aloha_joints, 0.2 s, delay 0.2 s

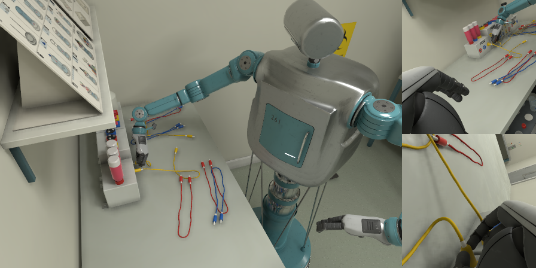R joints 26 48 -12 55 96 -64 -115, 494 -473 38, 41 -7 -91, 29 96 6, 1, tips 21 35 107, 18 58 108, 7 45 63. L joints 85 103 -95 122 133 -53 -48, 291 328 250, -18 -34 -92, -64 75 -15, 96, tips 15 12 123, 21 -106 124, 4 -106 125. Torso joints 373. Base. Camera 884 410 978, -51 -58 -64, -75 66 0
[1.489, 1.806, -1.663, 2.126, 2.326, -0.930, -0.831, 1.00, 0.015, 0.012, 0.123, 0.021, -0.106, 0.124, 0.004, -0.106, 0.125, 0.446, 0.832, -0.215, 0.957, 1.684, -1.118, -2.008, 0.01, 0.021, 0.035, 0.107, 0.018, 0.058, 0.108, 0.007, 0.045, 0.063, 0.373, 0.000, 0.000, 0.000]

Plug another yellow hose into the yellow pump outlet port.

[1.489, 1.804, -1.662, 2.126, 2.324, -0.928, -0.826, 1.00, 0.015, 0.012, 0.123, 0.021, -0.106, 0.124, 0.004, -0.106, 0.125, 0.483, 0.824, -0.217, 0.906, 1.680, -1.130, -2.040, 0.00, 0.023, 0.063, 0.086, 0.025, 0.031, 0.084, 0.007, 0.045, 0.063, 0.373, 0.000, 0.000, 0.000]
